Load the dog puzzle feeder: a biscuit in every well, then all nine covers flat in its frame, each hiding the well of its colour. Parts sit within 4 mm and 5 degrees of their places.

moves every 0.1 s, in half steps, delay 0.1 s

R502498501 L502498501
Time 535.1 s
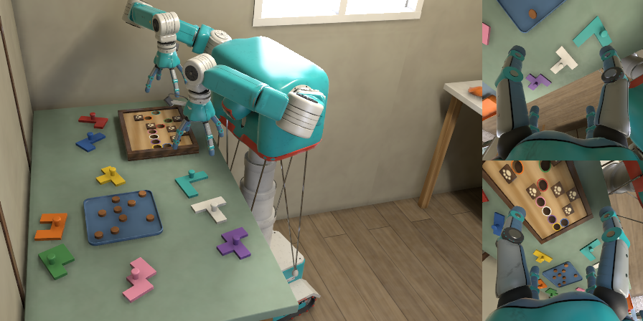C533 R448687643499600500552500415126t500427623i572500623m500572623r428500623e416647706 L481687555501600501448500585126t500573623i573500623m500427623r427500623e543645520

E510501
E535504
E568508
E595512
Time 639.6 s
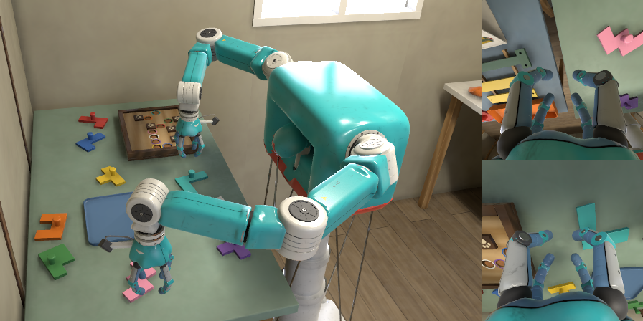C533 R471728604499600500450500413044t500471623i528500623m500529623r471500623e482663674 L463705438500600500423500564044t500529623i529500623m500471623r471500623e534658431

R556498381
R556496379
R558496378498502500500
R558498380
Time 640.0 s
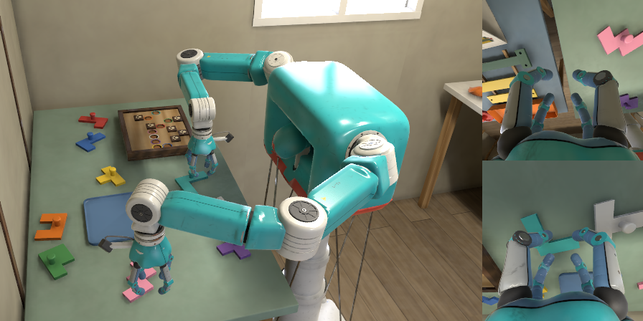C533 R482728577500600500449500414044t500471623i528500623m500529623r471500623e468673647 L463705438500600500423500564044t500529623i529500623m500471623r471500623e534658431

R554504389
R548514402
R533526433
R516532467
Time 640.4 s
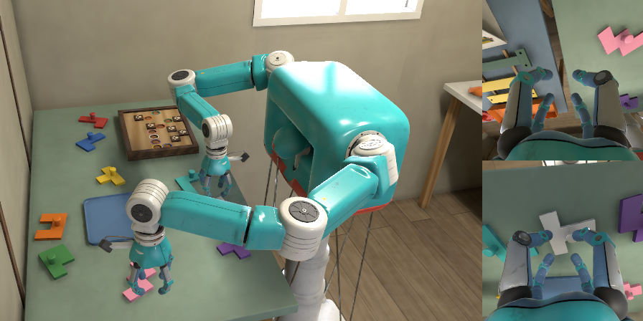C533 R493730553500600500449500414044t500471623i528500623m500529623r471500623e465679619 L463705438500600500423500564044t500529623i529500623m500471623r471500623e534658431

R506522491
hold
R502498500500500500500
hold
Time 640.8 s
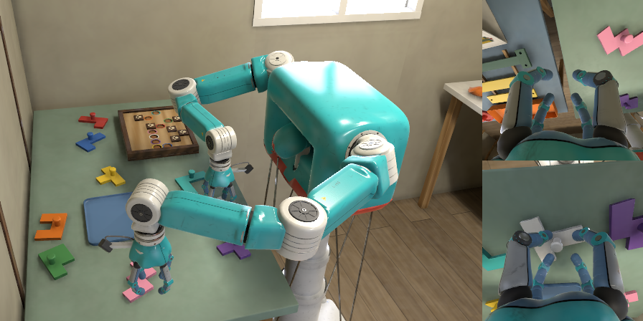C533 R495735549500600500449500414044t500471623i528500623m500529623r471500623e466683614 L463705438500600500423500564044t500529623i529500623m500471623r471500623e534658431

hold
R495498505t500502500i498500500m500498500r502500500
R489500508t500504499i493500498m500493498r508500498
R488504510t500502500i499500500m500498500r502500500
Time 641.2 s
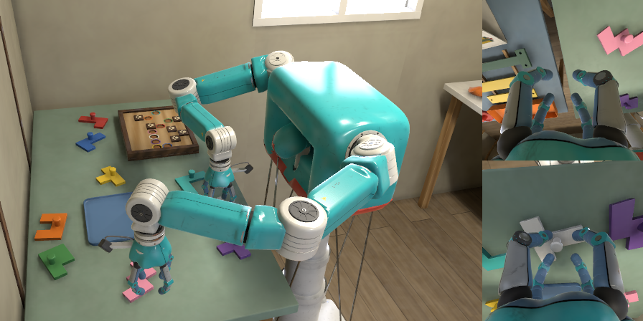C533 R495735549500600500449500414043t500471623i528500623m500528623r471500623e466682615 L463705438500600500423500564044t500529623i529500623m500471623r471500623e534658431

R490508510t500505499i492500498m500493498r508500498
R495510505t500500501i502500501m500502501r498500501
R498512502t500499501
R500508502
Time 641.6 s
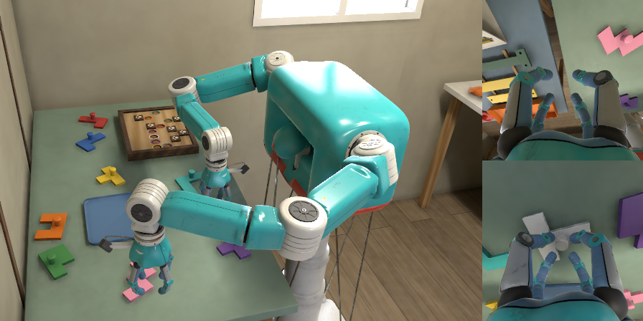C533 R492737551500600500448500414034t500476622i523500622m500523622r477500622e466683617 L463705438500600500423500564044t500529623i529500623m500471623r471500623e534658431

R502504500
R502502500
hold
hold
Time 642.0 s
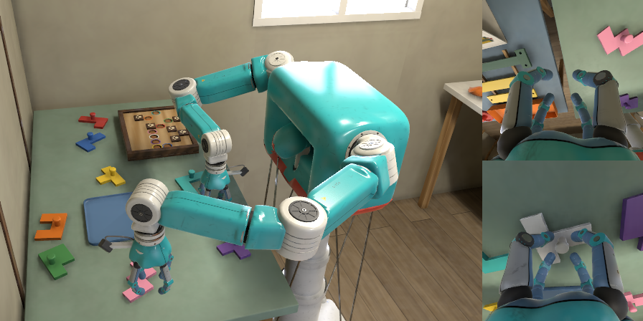C533 R492739551500600500448500414039t500474623i526500623m500526623r474500623e466684618 L463705438500600500423500564044t500529623i529500623m500471623r471500623e534658431

hold
Rt500509500i491500500m500492500r509500500
Rt500512500i488500500m500488500r512500500
Rt500503499i495500499m500495499r505500499
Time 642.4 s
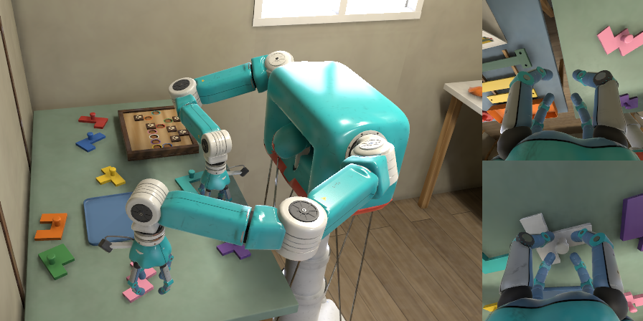C533 R492739551500600500448500414036t500476623i525500623m500525623r475500624e466684618 L463705438500600500423500564044t500529623i529500623m500471623r471500623e534658431

Rt500511495i483500492m500483493r517500492
Rt500502499i497500499m500497499r504500499
Rt500511495i486500493m500486493r515500493
Rt500518490i475500484m500476485r526500484
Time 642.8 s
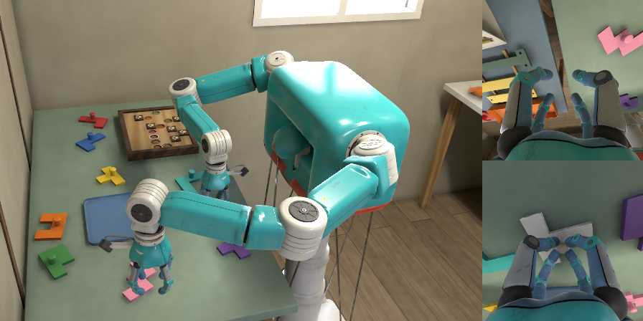C533 R492739551500600500448500414016t500485622i515500621m500515621r485500622e466684618 L463705438500600500423500564044t500529623i529500623m500471623r471500623e534658431

Rt500522485i469500476m500470477r531500476
R502486500t500521486i470500477m500471478r530500477
R500466500t500520487i471500479m500472480r529500478
R495446507t500519488i472500480m500473481r528500479
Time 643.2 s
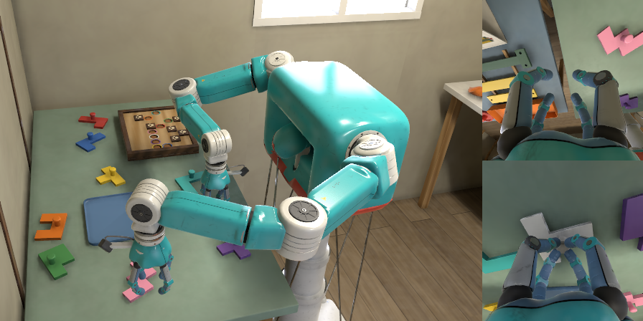C533 R492738551500600500448500414013t500487621i513500621m500513621r487500621e466684617 L463705438500600500423500564044t500529623i529500623m500471623r471500623e534658431

R489434520500496500500
R473440543500486500500
R453462569500474500500
R442482585500464500500
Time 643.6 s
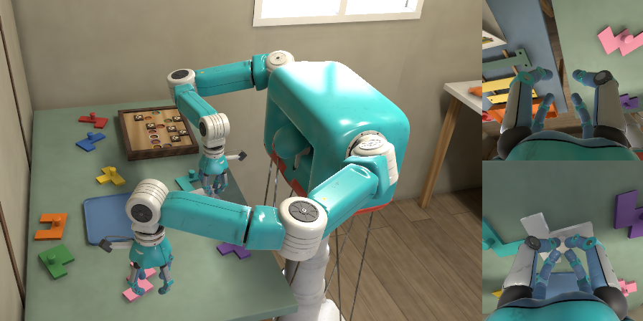C533 R489726555500600500452500412013t500487621i513500621m500513621r487500621e464676623 L463705438500600500423500564044t500529623i529500623m500471623r471500623e534658431

R439492592500462500500
R439496592500462500500
R437498592500460502500
R437498592500460502500
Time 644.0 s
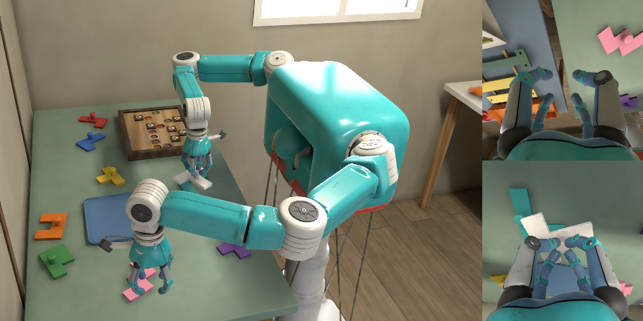C533 R476724574500600499478500403013t500487621i513500621m500513621r487500621e467670646 L463705438500600500423500564044t500529623i529500623m500471623r471500623e534658431

R437498592502460502500
R437498592502460500500i473500481m500474482r528500480
R439498592500460500500e543468570
R439498592500460502500e541468558
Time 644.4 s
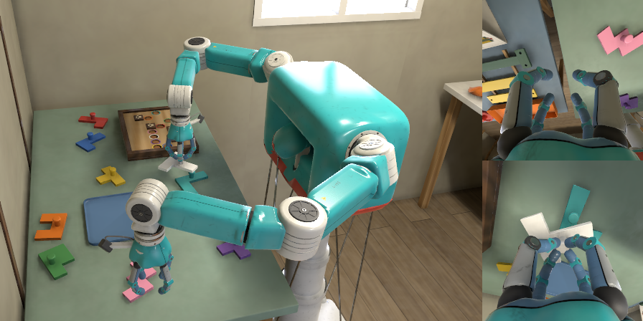C533 R462724594500600500507500400013t500487621i513500621m500513621r487500621e475665664 L463705438500600500423500564044t500529623i529500623m500471623r471500623e534658431

R437498592500460502500e539474550
R437498592500460500500e536480540
R437498592500460500500e530484531
R439498592500460502500e525486524
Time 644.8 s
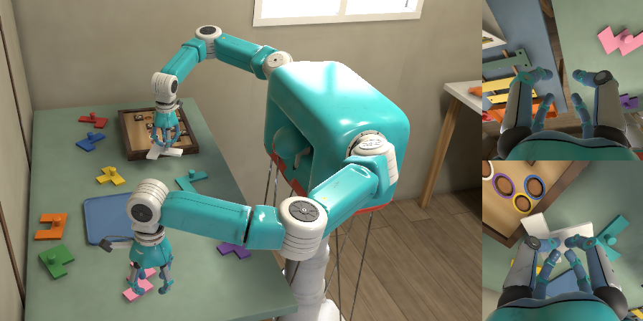C533 R448724614500600500536500407013t500487621i513500621m500513621r487500621e483659676 L463705438500600500423500564044t500529623i529500623m500471623r471500623e534658431

R439498592500460502500
R439498590500460502500
R441502590500462500500
R450510576502470500500
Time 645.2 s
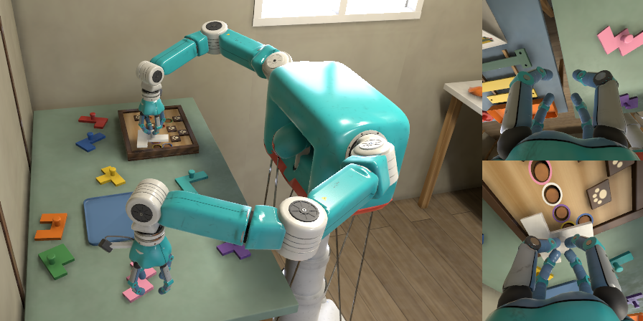C533 R435724634500600500561500421013t500487621i513500621m500513621r487500621e488657680 L463705438500600500423500564044t500529623i529500623m500471623r471500623e534658431

R467518553502482502500
R482518527
hold
R500498502
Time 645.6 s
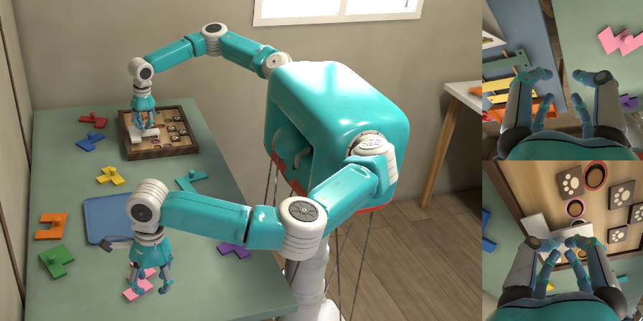C533 R426728646500600500572500431013t500487621i513500621m500513621r487500621e488659680 L463705438500600500423500564044t500529623i529500623m500471623r471500623e534658431

hold
hold
R502498502
R502500502498502500500
R502504502
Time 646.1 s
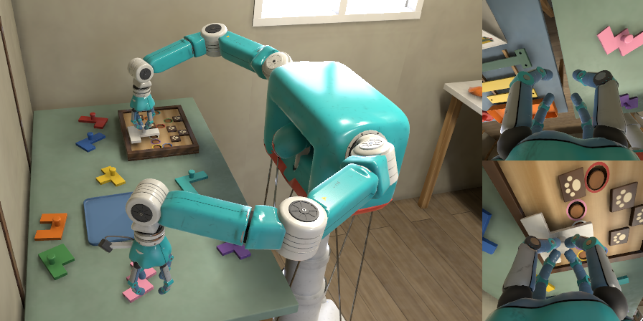C533 R426728646500600500572501431013t500487621i513500621m500513621r487500621e488659680 L463705438500600500423500564044t500529623i529500623m500471623r471500623e534658431

R502506502
R502508502
R502510500
R500510500
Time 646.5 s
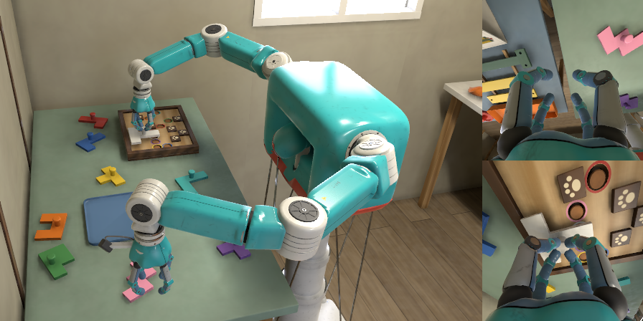C533 R426730646500600500571500430013t500487621i513500621m500513621r487500621e488660680 L463705438500600500423500564044t500529623i529500623m500471623r471500623e534658431

R498506498
Rt500518489i473501481r528501479
hold
hold
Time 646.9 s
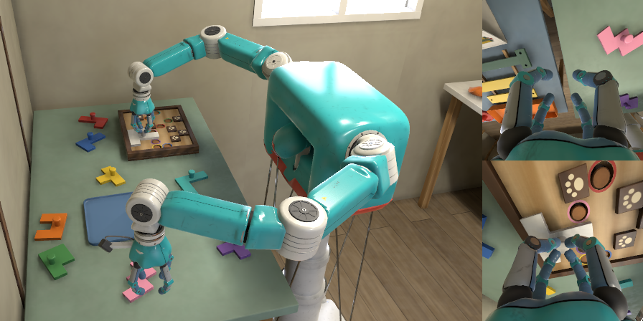C533 R426732646500600500571500430013t500487621i513500621m500513621r487500621e487661680 L463705438500600500423500564044t500529623i529500623m500471623r471500623e534658431

Rt500510495i485501492m500486492r516501491
R502498502500498500500t500501500i499500500m500499500r501500500
Rt500499500i501500500m500501500r499500500
R502498502500500500500t500498500i502500500m500502500r498500500
R502494500t500497499i503500499m500503499r497500499
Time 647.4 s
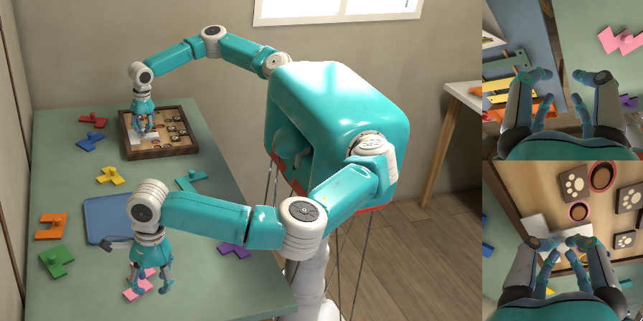C533 R426731646499600500572500430017t500485622i515500622m500515622r485500622e487661680 L463705438500600500423500564044t500529623i529500623m500471623r471500623e534658431

R500488498t500491500i509500500m500509500r491500500
R495474485500498500500t500489501i512500501m500511501r488500501
R492464467500494500500m500510501
R483468438500488500500t500495501i506500501m500506501
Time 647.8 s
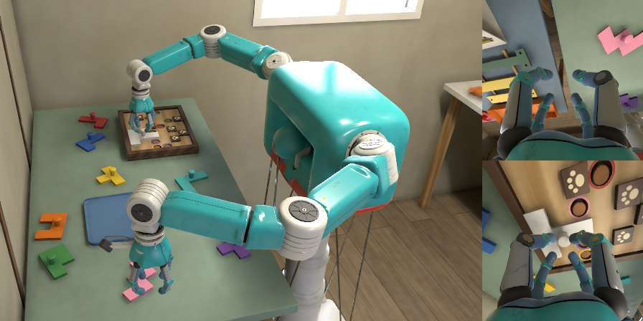C533 R425728644500600500572500431035t500475622i524500622m500524622r476500622e487660679 L463705438500600500423500564044t500529623i529500623m500471623r471500623e534658431

R477480413500482500500m500503501
R472490399500478500500m500502501e449514438
R472496397500476500500e452512433
R474496399500476500500
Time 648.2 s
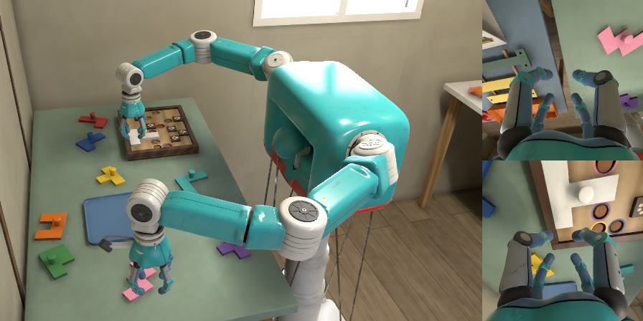C533 R420725625500600500581500442043t500472623i528500623m500528623r472500623e478662670 L463705438500600500423500564044t500529623i529500623m500471623r471500623e534658431

R474498399500476500500
R474498399500476500500
R475504403500478502500
R479518416500484502500
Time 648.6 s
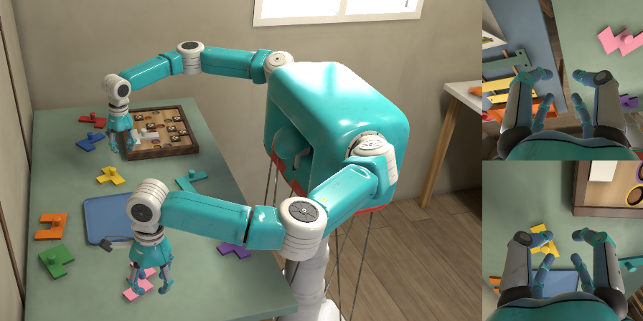C533 R414725603501600500590500457043t500472623i528500623m500528623r472500623e468665653 L463705438500600500423500564044t500529623i529500623m500471623r471500623e534658431

R485534436500490500500
R492542465
R498538488
R502524502
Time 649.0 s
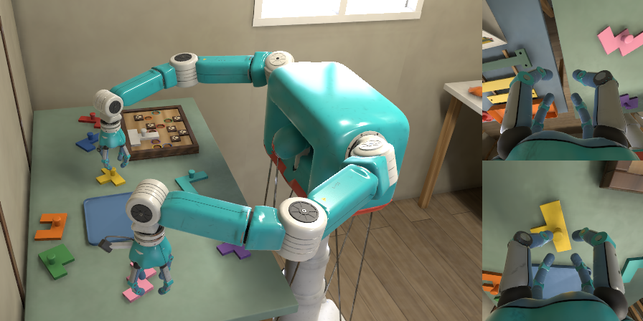C533 R410733592501600500593500463043t500472623i528500623m500528623r472500623e465670638 L463705438500600500423500564044t500529623i529500623m500471623r471500623e534658431

hold
hold
hold
R492506501t500508500i493500500m500492500r508500500
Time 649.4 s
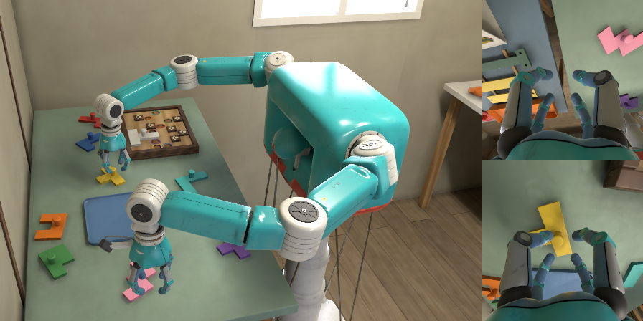C533 R410735592500600500593500463043t500472623i528500623m500528623r472500623e465672638 L463705438500600500423500564044t500529623i529500623m500471623r471500623e534658431

R484516503t500512500i489500500m500488500r511500500
R488516502t500512500i489500500m500488500r512500500
R498508500t500503499i496500499m500495499r504500499
Rt500510495i485500493m500484492r516500492
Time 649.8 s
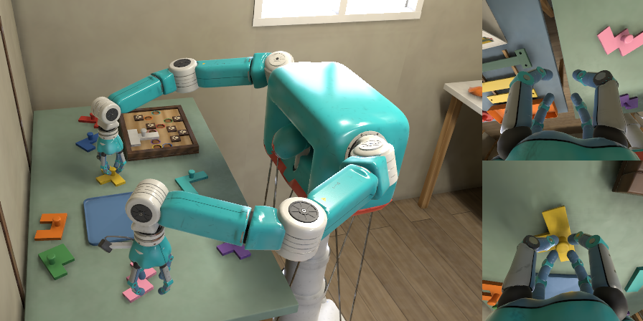C533 R408738592500600500593500463021t500483623i518500623m500518623r482500623e464674635 L462705438500600500423500564044t500529623i529500623m500471623r471500623e534658431

R502498500t500502499i498500499m500497499r503500499
Rt500511496i487500494m500486493r514500494
Rt500519490i476500485m500474484r525500485
Rt500523485i469500478m500468477r530500478
R502494500i472500479m500470478r528500479
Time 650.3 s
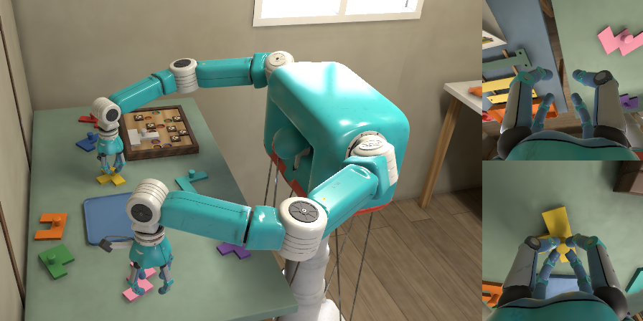C533 R408738592500600500593500463014t500486622i514500621m500514622r487500621e465674635 L463705438500600500423500564044t500529623i529500623m500471623r471500623e534658431

R502476500t500520487i474500482m500472480r526500481
R502454502t500519488i475500484m500474482r525500483
R503428504t500518488i476500484
R506418509500504500500i476500485m500475483r524500484e500454520
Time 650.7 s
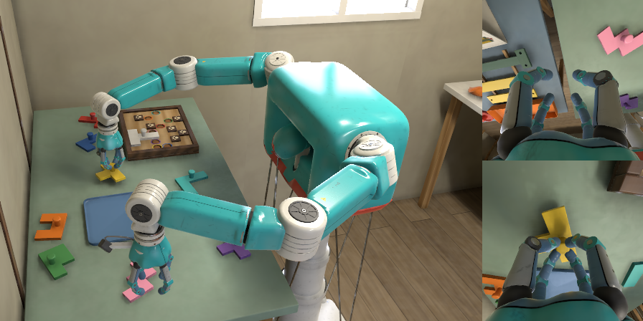C533 R408732592500600500593500463014t500486622i514500621m500514622r487500621e464672636 L463705438500600500423500564044t500529623i529500623m500471623r471500623e534658431

R514430522500524500500t500518489
R523454537500548500500i477500485
R528474542500564500500
R528484542500570500500m500475484
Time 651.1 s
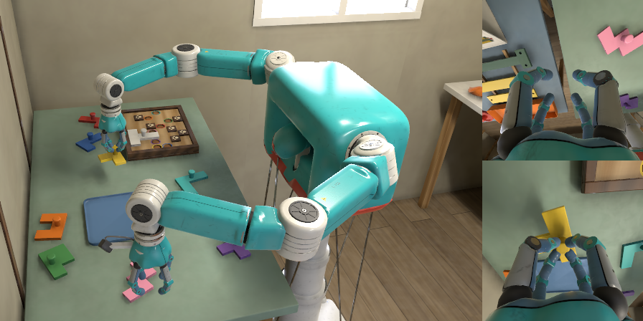C533 R411720598500600500581500442014t500486622i514500621m500514622r487500621e465664643 L463705438500600500423500564044t500529623i529500623m500471623r471500623e534658431

R528492542500570500500
R528496542500570500500
R528496542500572500500e520490545
R528496542500572498500r523500485e519488541
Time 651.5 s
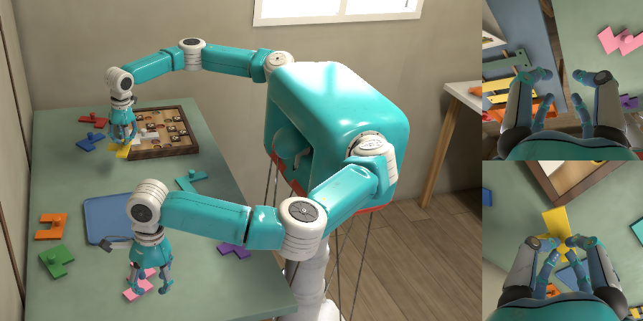C533 R417719606499600500541500409014t500486622i514500621m500514622r487500621e469663654 L463705438500600500423500564044t500529623i529500623m500471623r471500623e534658431

R528496542500572498500e521490541
R528498542500570500500
R528496542500570500500
R528496542500572500500
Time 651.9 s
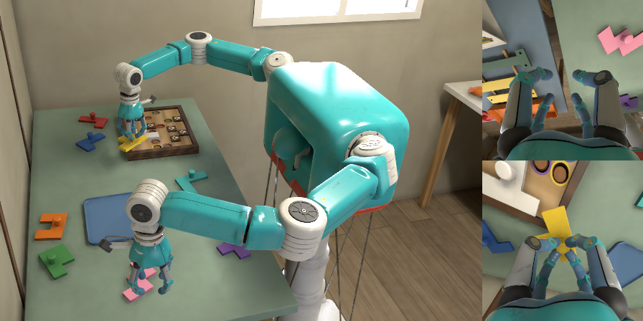C533 R423719615499600500489500401014t500486622i514500621m500514622r487500621e474661664 L463705438500600500423500564044t500529623i529500623m500471623r471500623e534658431

R528498542500572500500
R528502542500568498500
R530514545500554498500
R530526543500538500500
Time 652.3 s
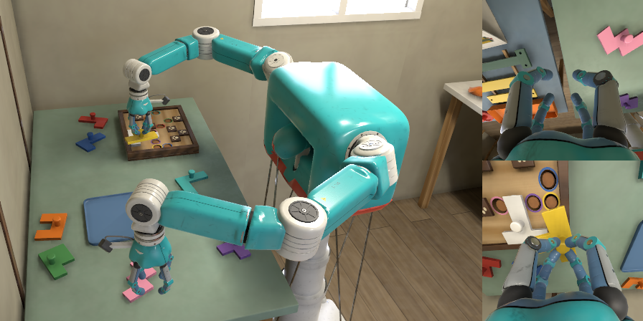C533 R428720624500600500442500419014t500486622i514500621m500514622r487500621e480659672 L463705438500600500423500564044t500529623i529500623m500471623r471500623e534658431

R519536529500520500500
R508538511
R502526500
hold
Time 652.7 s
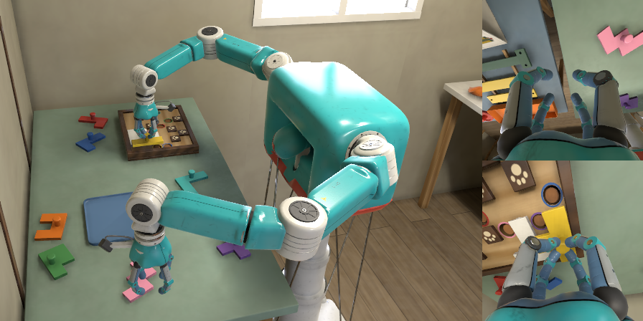C533 R432728629500600500432500427014t500486622i514500621m500514622r487500621e484660677 L463705438500600500423500564044t500529623i529500623m500471623r471500623e534658431

hold
R502496502
hold
R500500502500502500500
R500502502500504500500
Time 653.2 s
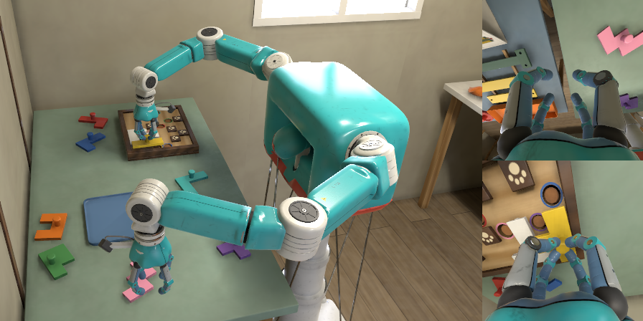C533 R432728629500600500432500426014t500486622i514500621m500514622r487500621e484661677 L463705438500600500423500564044t500529623i529500623m500471623r471500623e534658431

R500504500
R502506500
R502510500
R502510500
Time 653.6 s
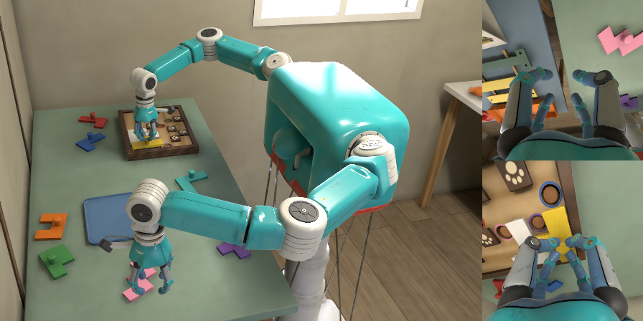C533 R431730629500600500431500428014t500486622i514500621m500514622r487500621e484662676 L463705438500600500423500564044t500529623i529500623m500471623r471500623e534658431

R500508500500502502500e495498495
R498506500
R500502498
R502500500
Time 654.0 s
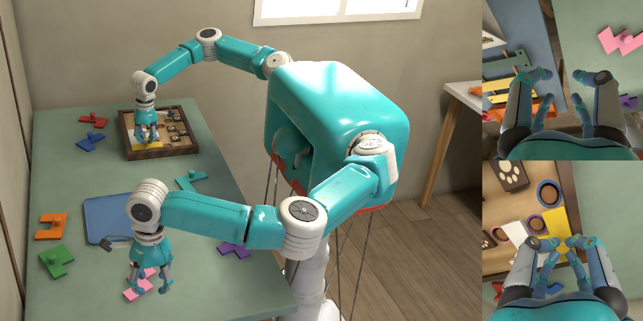C533 R431732629499600500430499428014t500486622i514500621m500514622r487500621e483662676 L463705438500600500423500564044t500529623i529500623m500471623r471500623e534657431

hold
hold
Rt500509495i488500494m500487493r512500494 L502496500500486500500
R502496500500498500500t500501500i499500500m500499500r501500500 L502496500500474500500
Rt500499500i501500500m500501500r499500500 L502496500500468502500
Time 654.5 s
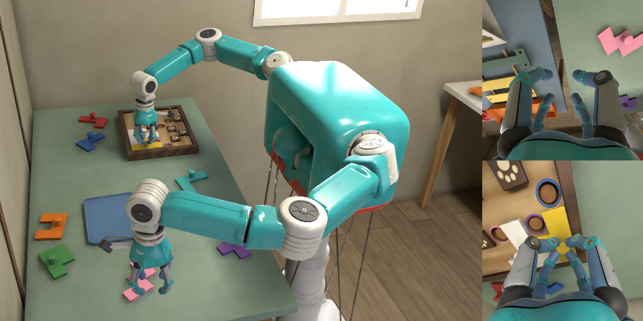C533 R431732629499600500430499428015t500486622i514500621m500514622r486500621e483662676 L463705438500600500421500561044t500529623i529500623m500471623r471500623e534657431

R502496500500500500500t500498500i502500500m500502500r498500500 L500496502500468502500
R502494502t500497499i503500499m500503499r497500499 L502498502500470500500
R502486500500502500500t500491500i509500500m500509500r492500500 L502498502500472500500
R510472488t500489501i512500501m500511501r489500501 L502496500500482500500
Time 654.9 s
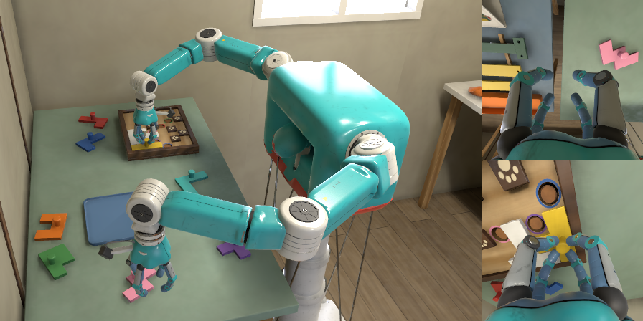C533 R431732629500600500431500428020t500483622i517500622m500517622r484500622e483662676 L463705438500600500409500541044t500529623i529500623m500471623r471500623e534658431

R523460470500504500500i509500501r490500501 L502496500
R542466440500512500500i505500501m500506501
R562478412500518500500t500498500i502500501
R573490398500520498500
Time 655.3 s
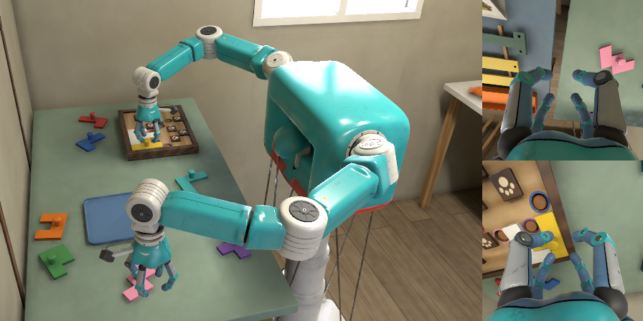C533 R436726622499600500427499431041t500473623i527500622m500527623r473500623e483660675 L463705438500600500406500534044t500529623i529500623m500471623r471500623e534658431

R577494393500522498500
R578496391500524500500
R580496390500524500500e458522436
R578496391500522500500e456520422
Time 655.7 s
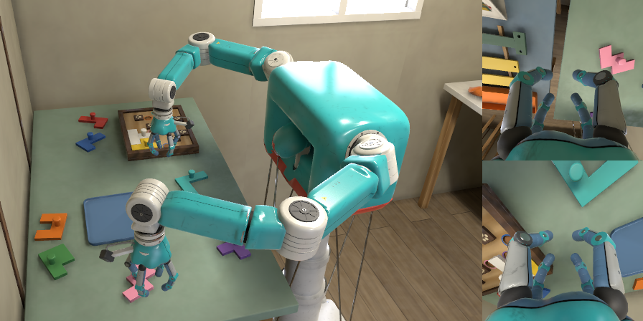C533 R452725599500600500417500444043t500472623i528500623m500528623r472500623e476664666 L463705438500600500406500534044t500529623i529500623m500471623r471500623e534658431

R579496393500522500500e458524410
R579496393500524498500e462526401
R578496391498524498500
R578498391498522500500
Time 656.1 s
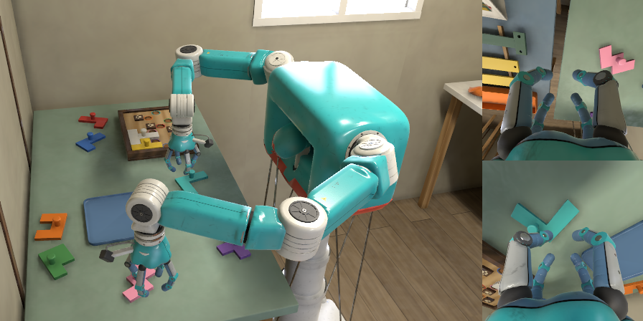C533 R468725576500600500409500458043t500472623i528500623m500528623r472500623e467668647 L463705438500600500406500534044t500529623i529500623m500471623r471500623e534658431

R579498393500522500500
R579496393500524500500
R579496393500524500500
R579496393500522500500
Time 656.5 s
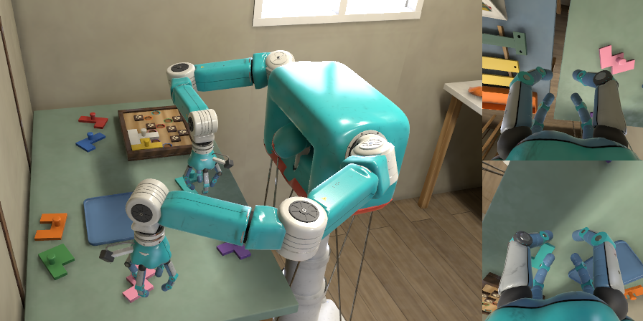C533 R484725552500600500403500474043t500472623i528500623m500528623r472500623e464674620 L463705438500600500406500534044t500529623i529500623m500471623r471500623e534658431

R579496393500522498500
R579498393498522498500
R577502397498520500500e547502388
R564516416498516500500e547506410
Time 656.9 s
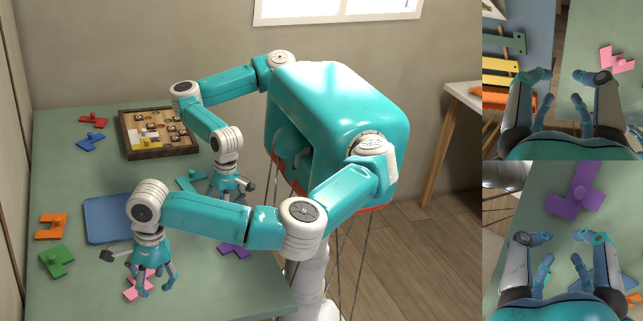C533 R501725528500600500400500491043t500472623i528500623m500528623r472500623e470676593 L463705438500600500406500534044t500529623i529500623m500471623r471500623e534658431

R548532437498510500500e542516438
R527542467e527520469
R510540490e513522492
R502524500
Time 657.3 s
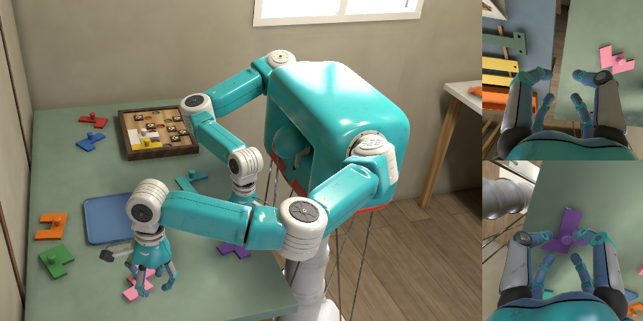C533 R511731514500600500400500499043t500472623i528500623m500528623r472500623e479679578 L463705438500600500406500534044t500529623i529500623m500471623r471500623e534658431

hold
R500498502
hold
R500500502t500504500i496500500m500496500r503500501
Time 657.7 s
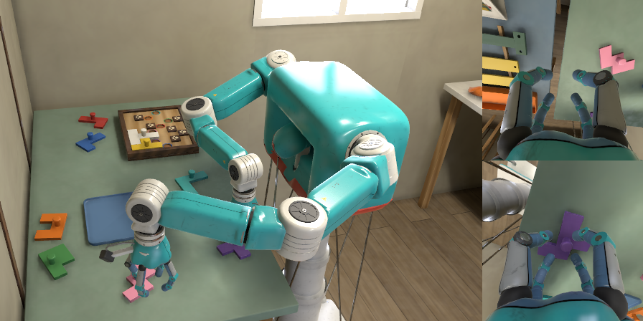C533 R511735514500600500400500499043t500472623i528500623m500528623r472500623e479680578 L463705438500600500406500534044t500529623i529500623m500471623r471500623e534658431

R488512502t500512500i488500500m500488500r511500501
R478522502t500512500i488500500m500488500r511500500
R484518503t500505499i495500499m500495499r505500499
R496510503t500508497i488500495m500488495r512500495
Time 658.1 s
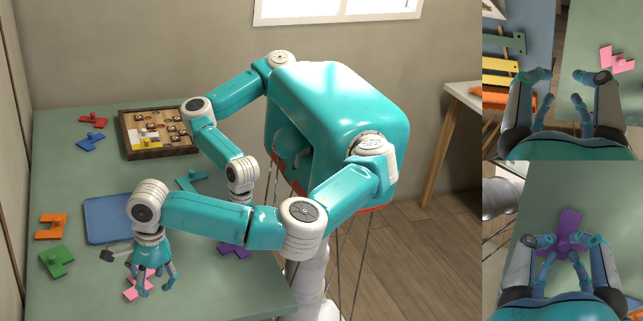C533 R508738514500600500400500499026t500481623i520500624m500520624r479500624e479682580 L463705438500600500406500534044t500529623i529500623m500471623r471500623e534658431

Rt500503500i496500500m500496500r504500500
Rt500505498i492500497m500492497r508500497
Rt500513493i481500489m500481489r518500490
Rt500520486i471500478m500471478r528500479
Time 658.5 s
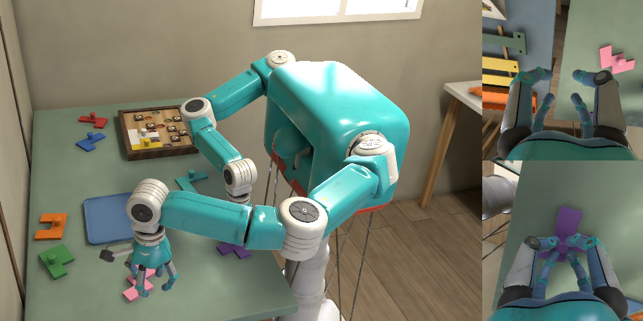C533 R508739515500600499400500499017t500485623i515500622m500515623r485500622e479682580 L463705438500600500406500534044t500529623i529500623m500471623r471500623e534658431

Rt500518488i474500481m500474481r526500482
R502494500t500512493i482500489m500482489r518500490
R502476500i481500489m500481489r518500489
R500454500t500513493i480500488m500480488r519500489
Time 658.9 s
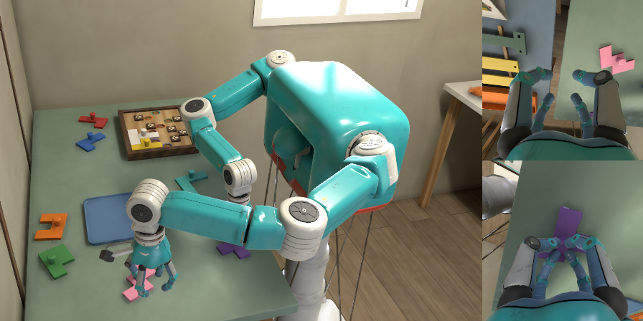C533 R508739515500600500400500499014t500486621i513500621m500514621r486500621e479682580 L463705438500600500406500534044t500529623i529500623m500471623r471500623e534658431

R500430502t500513492r520500488
R498418511502498500500
R485426533502484500500r519500488
R470446562500466500500
